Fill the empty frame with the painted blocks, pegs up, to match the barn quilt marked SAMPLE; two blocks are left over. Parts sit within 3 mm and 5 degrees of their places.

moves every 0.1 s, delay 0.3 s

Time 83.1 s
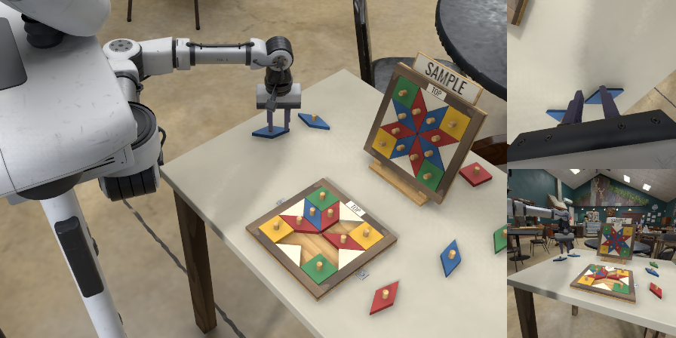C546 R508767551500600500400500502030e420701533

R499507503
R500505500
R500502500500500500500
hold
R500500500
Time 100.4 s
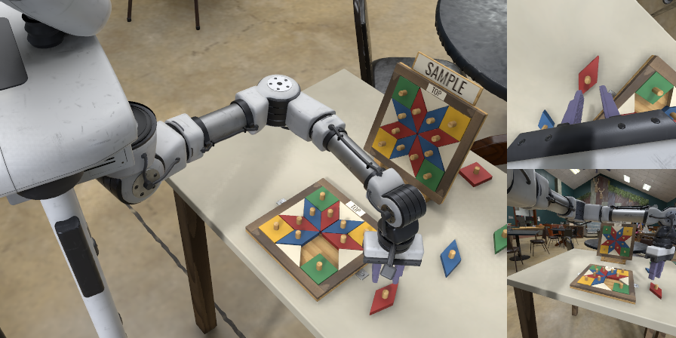C546 R564767430500600501400500507030e508704501

hold
R500501500
hold
hold
R500506500
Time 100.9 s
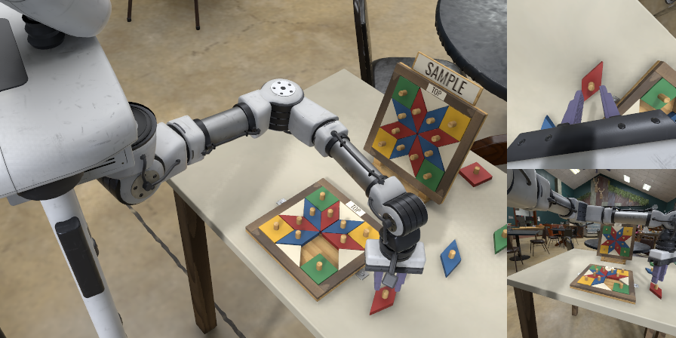C546 R564770428500600501400500507030e509706499

R500511499
R500514499
R499513499
R500509499
R500505499
R500502500
hold
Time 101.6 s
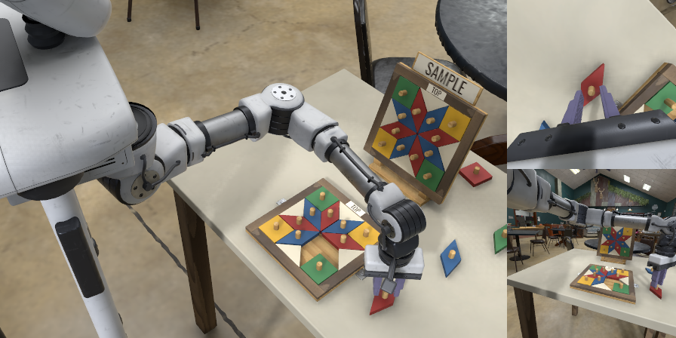C546 R564775428500600500400500508030e509708499

R500500500499500500470
hold
hold
hold
hold
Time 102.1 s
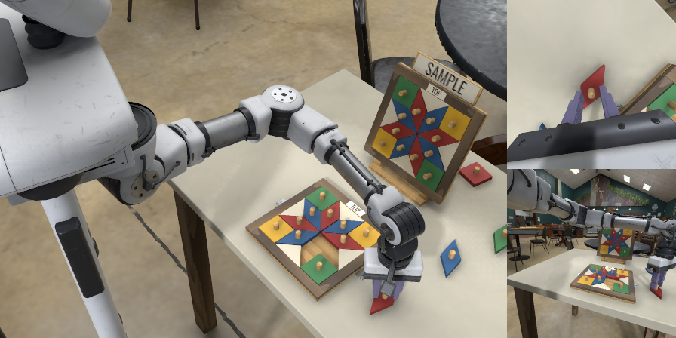C546 R564776428500600500400500508030e509709499

hold
R500499500
R500490500
R499480501e501487501
R494469505501498500500
R487465511501496501500
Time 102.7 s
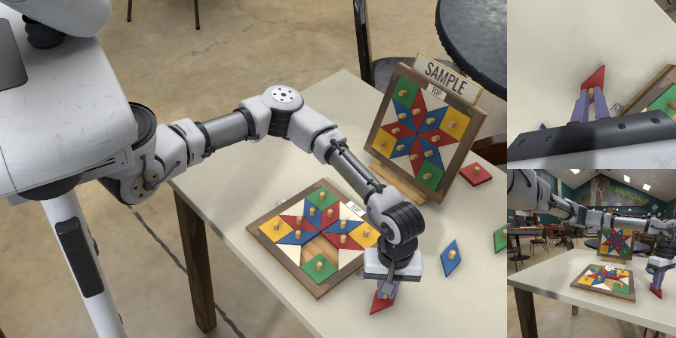C546 R564776428500600500400500507011e509709499

R476473520500494501500
R467486528500494501500e473493531
R462495533500493500500e466495535
R461499534500493500500e462497535
R461500533500493501500
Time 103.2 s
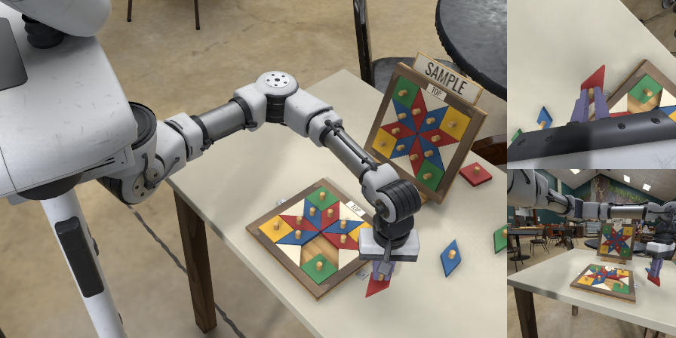C546 R559762432500600500400500503011e505703504

R461501533500493501500
R462503532500493501500
R464506530500494501500e457500524
R473510523500495501500e466501517
R483514515
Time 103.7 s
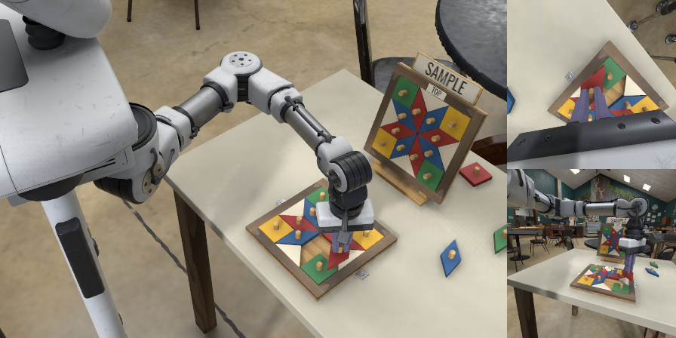C546 R539761448500600500400500490011e485702521

R492513506500499500500
R498509502
R500505500
R500503500
R500502500
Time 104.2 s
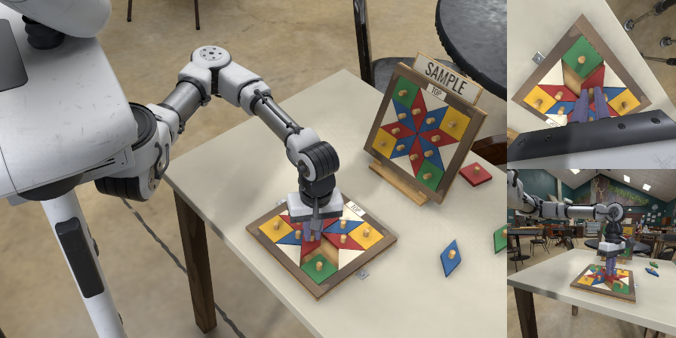C546 R526766458500600500401500483011e470704528

hold
hold
hold
R500504499
R500508498
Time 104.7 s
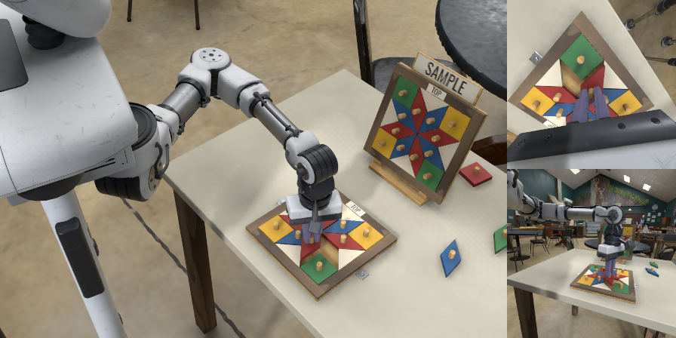C546 R526768458500600500401500483011e470705528

R501509498
R501508500
R500508500
R499509500
R499507499
R498505499
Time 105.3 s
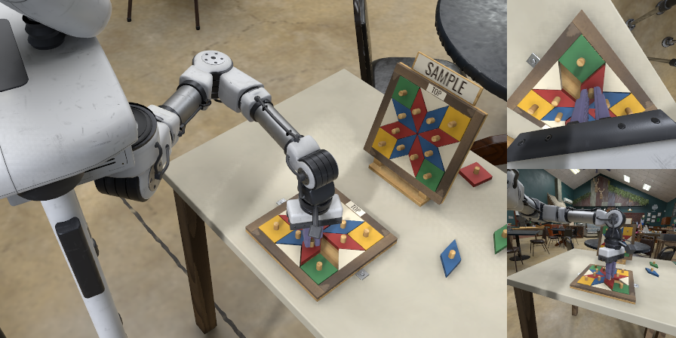C546 R527771458500600500401500483011e471707528

hold
R499501499
hold
hold
R500501500500500500519
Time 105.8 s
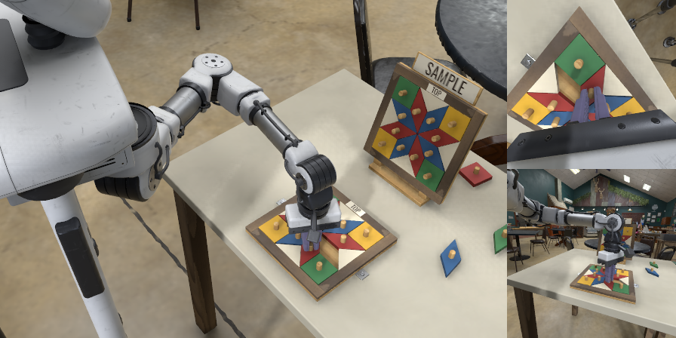C546 R526774457500600500401500483011e470709528

hold
hold
hold
hold
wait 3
R501494500500501500500
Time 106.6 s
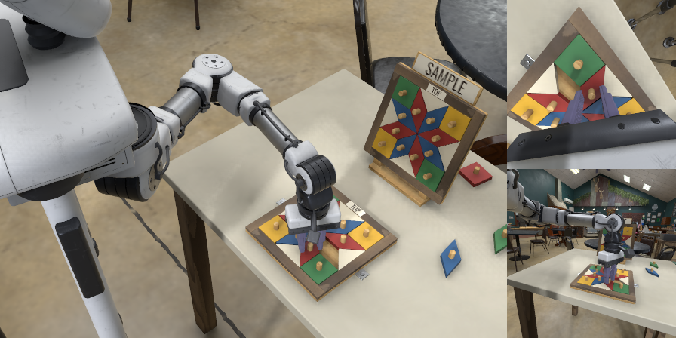C546 R526774457500600500401500483030e470709528

R502482500500502500500
R511477499500506500500
R525480498500513500500e519484493
R537487497500518500500
R543493497500520500500
R543498497500521500500
R543500497500521500500
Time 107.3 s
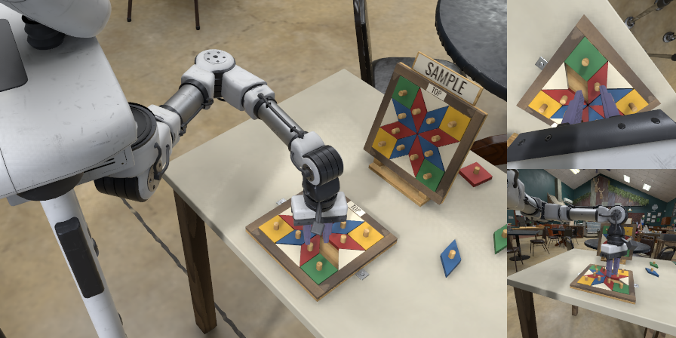C546 R531767457500600500400500492030e474705527

R543500497500520499500e527496482
R544500497500520499500
R544500498500520499500
R543500497500520499500
R543500497500520499500
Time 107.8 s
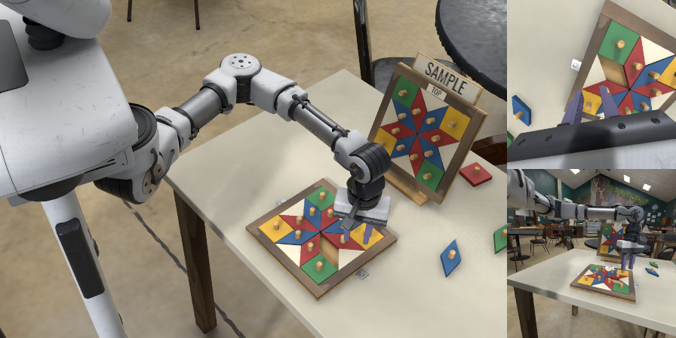C546 R553765456499600500404499529030e489703519

R543500497501520499500e524497476
R543501498501520499500e524496474
R543501498500520499500e526496471
R543503497500520500500
R544503497500520499500
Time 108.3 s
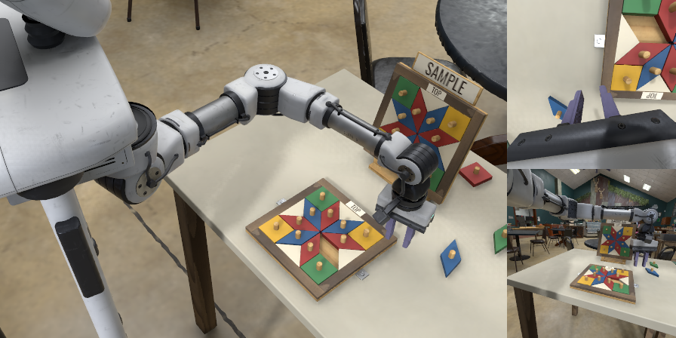C546 R575765455500600500420500561030e502702508

R542503497500519499500
R537506498500518499500
R527507499501513499500
R514508500501506499500
R504506500
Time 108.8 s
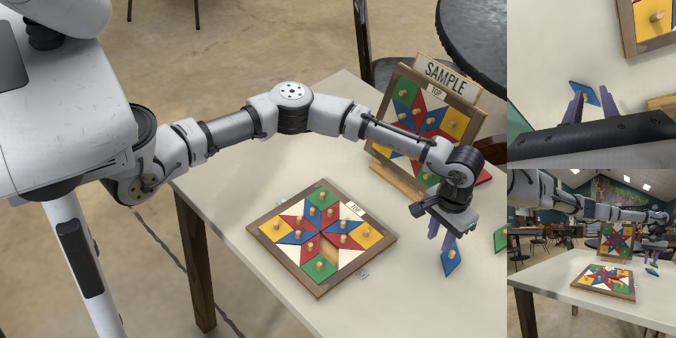C546 R597766454499600500446500584030e515703491

R500505500
hold
hold
hold
R500506500
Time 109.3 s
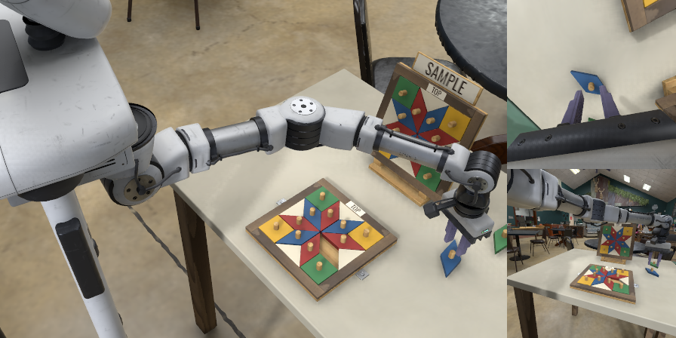C546 R604769454500600500457500590030e519704483

R501513500e501503497
R501517500
R500515501
R500511500
R500506500
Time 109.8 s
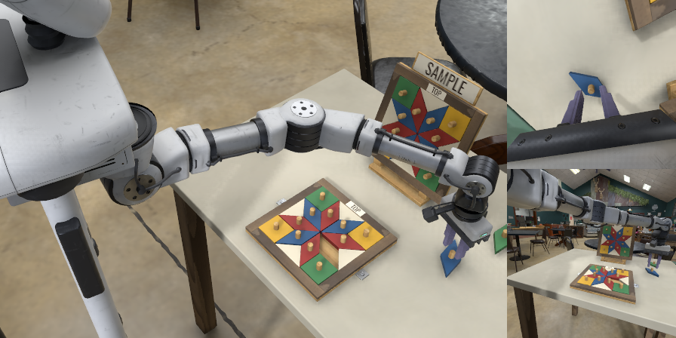C546 R605773454500600500457500590030e519706483

hold
hold
R500499500500501500470
hold
R500500500500500500500
hold
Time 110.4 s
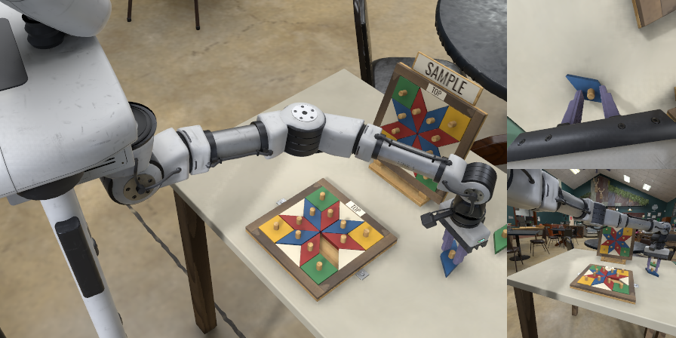C546 R605777454500600500457500590030e519708482

hold
hold
hold
hold
R500498500
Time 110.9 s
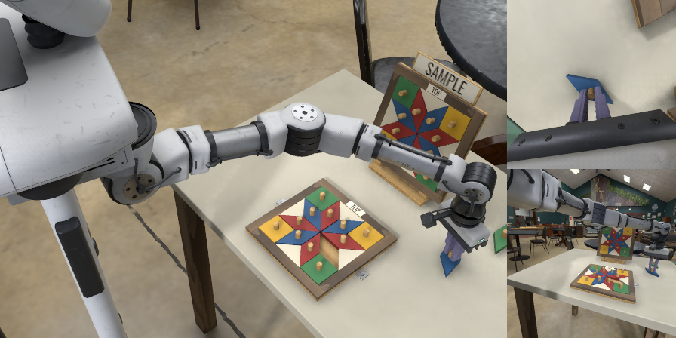C546 R605777454500600500457500590012e520708482

R500488500
R498476500500499500500
R489466501500495500500
R477464502500490500500e486480529
R462474503499486500500e480484539
R449488503499485501500e473492544
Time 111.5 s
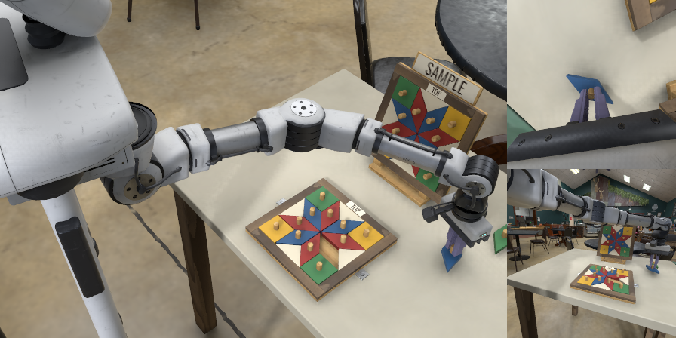C546 R604770454500600500456500590011e519705483

R443497503499484501500e467499545
R441500504500484501500e468501540
R442499504500485501500e468500535
R441502504500485502500e466502533
R443499504499484501500e468499528
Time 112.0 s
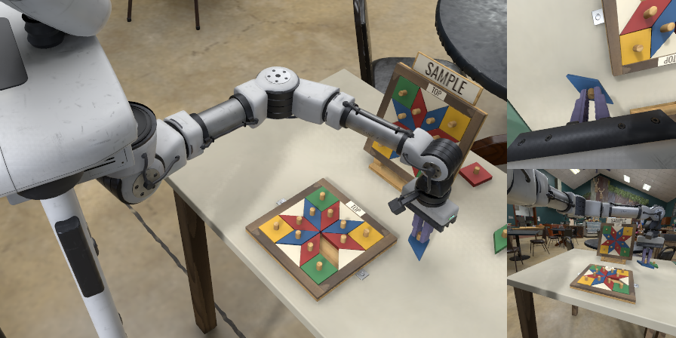C546 R582761455501600500435501576011e507700502

R442502503499484501500e467501526
R443503503500485501500e466503524
R446505504500486501500e467504521
R458510502499489501500e474506515
R472515501499493501500e483509509
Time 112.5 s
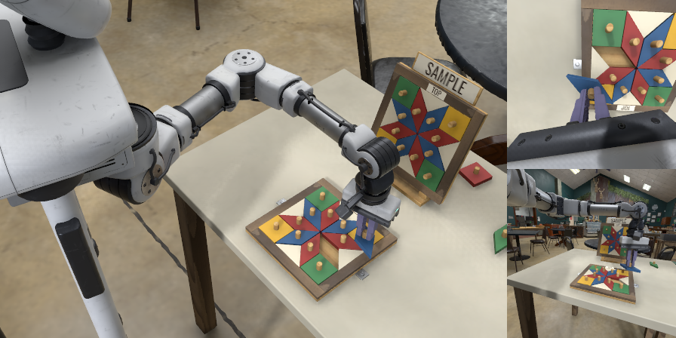C546 R552761456501600500417501556011e490700518

R487513501500497501500e492506504
R495510501e498503501
R499505500
R500504500
hold
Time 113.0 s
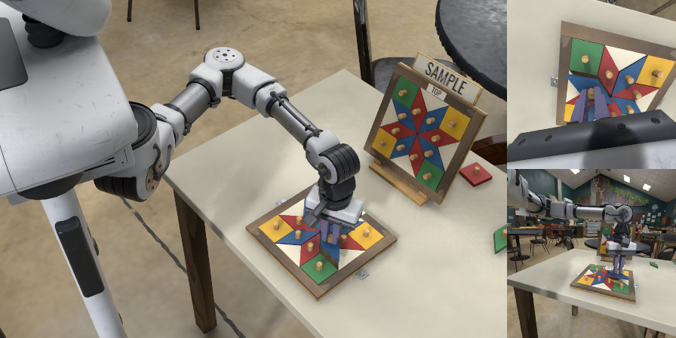C546 R537767457500600500410500544011e478703525

hold
hold
R500505500
R501510499
R501511499
R501509500
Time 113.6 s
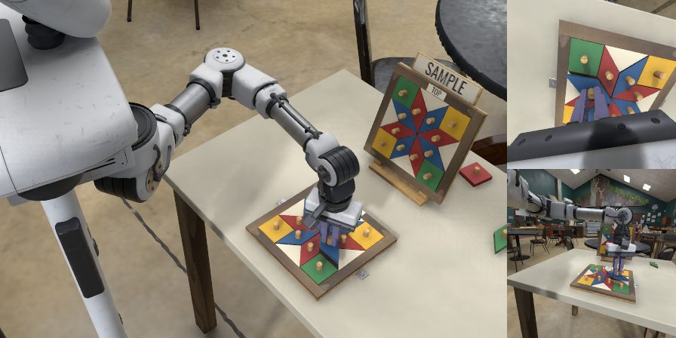C546 R537768457500600500410500544011e478703525

R500510501
R500511500
R500508500
hold
hold
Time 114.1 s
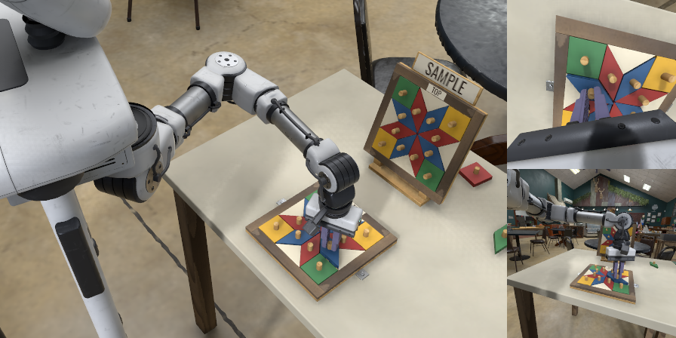C546 R537773457500600500410500544011e478706525

R500501500500500500519
hold
hold
hold
hold
hold
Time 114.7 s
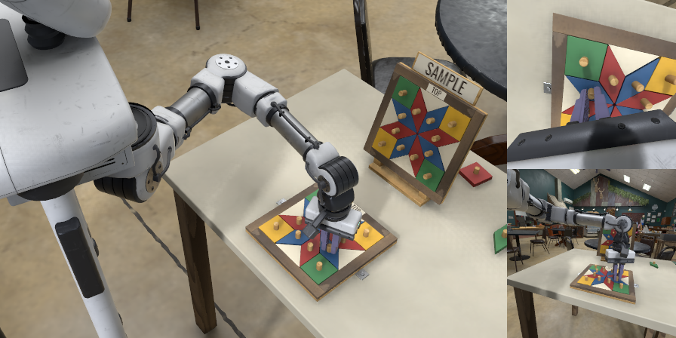C546 R537775457500600500410500544015e478707525

R500494500
R500485500
R499472500e500485501
R497461500e499477502
R495455500
R491456499
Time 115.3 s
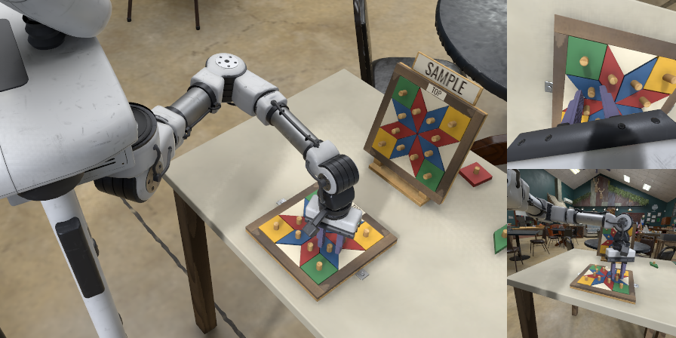C546 R537772457500600500410500544030e478706525

R490463499
R491473499
R495484500
R498493500
hold
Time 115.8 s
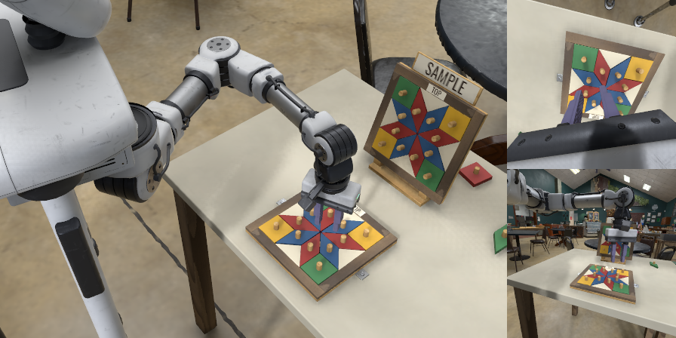C546 R534752456500600500410500544030e476695526

hold
hold
hold
hold
hold
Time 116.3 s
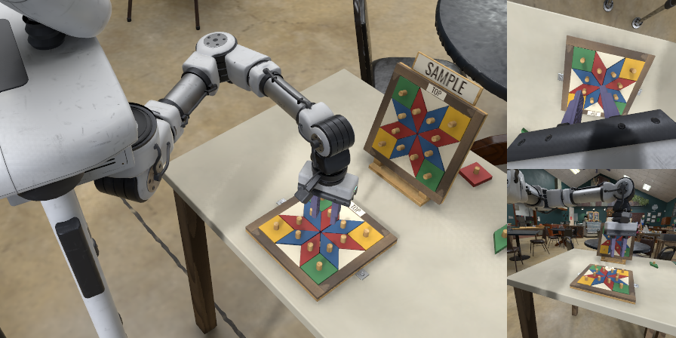C546 R532747456500600500410500544030e476694526

hold
hold
hold
hold
hold
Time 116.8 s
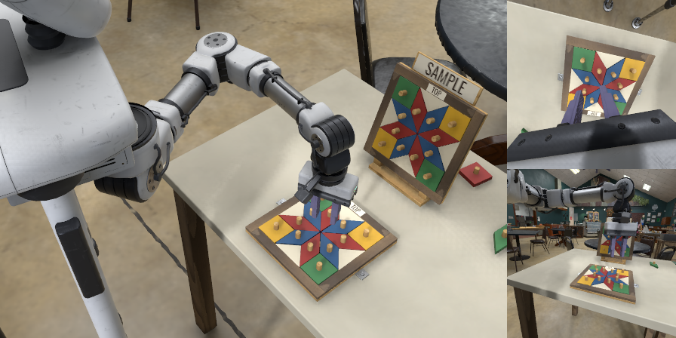C546 R532747456500600500410500544030e476694526

done
